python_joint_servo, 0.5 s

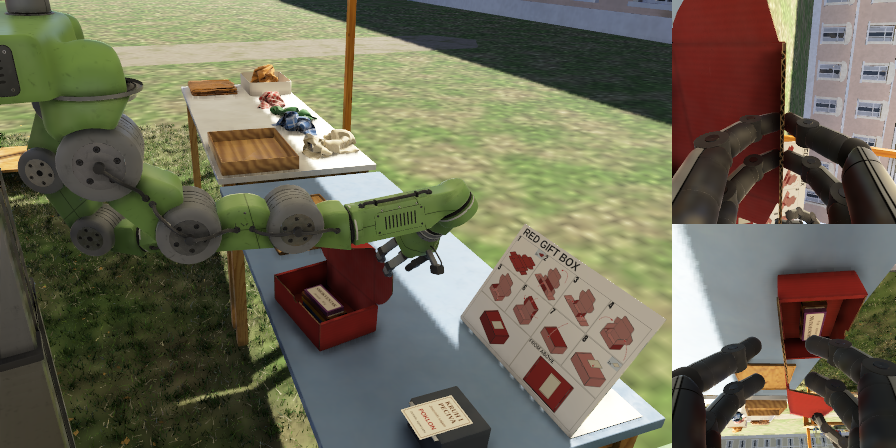R joints 14 41 34 22 83 -131 -139, 652 -195 243, -1 58 -82, -100 1 2, 36, tips 18 -26 146, 18 26 147, -18 26 147, -18 -26 146. L joints -34 -25 40 89 -40 -51 -113, 586 29 254, 97 2 -23, 23 0 97, 0, tips 18 4 145, 18 -8 146, -18 -8 146, -18 4 144. Torso joints 779. Base. Camera -2 -1006 848, 46 77 -45, 86 -50 3
right.servo_j([0.241, 0.714, 0.599, 0.378, 1.442, -2.287, -2.424])
right.gripper.move(0.036)
right.move_thumb(0.018, -0.026, 0.146)
right.move_index(0.018, 0.026, 0.147)
right.move_middle(-0.018, 0.026, 0.147)
right.move_ring(-0.018, -0.026, 0.146)
left.servo_j([-0.586, -0.432, 0.690, 1.545, -0.701, -0.889, -1.974])
left.gripper.move(0.000)
left.move_thumb(0.018, 0.004, 0.145)
left.move_index(0.018, -0.008, 0.146)
left.move_middle(-0.018, -0.008, 0.146)
left.move_ring(-0.018, 0.004, 0.144)
torso.move(0.779)
base.move(0.000, 0.000, 0.000)

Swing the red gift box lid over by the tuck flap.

right.servo_j([0.241, 0.708, 0.607, 0.379, 1.445, -2.290, -2.421])
right.gripper.move(0.037)
right.move_thumb(0.018, -0.027, 0.146)
right.move_index(0.018, 0.026, 0.146)
right.move_middle(-0.018, 0.027, 0.146)
left.servo_j([-0.544, -0.424, 0.902, 1.506, -0.245, -1.209, -2.211])
left.move_thumb(0.018, -0.027, 0.124)
left.move_index(0.018, 0.033, 0.114)
left.move_middle(-0.018, 0.036, 0.113)
left.move_ring(-0.018, -0.034, 0.115)
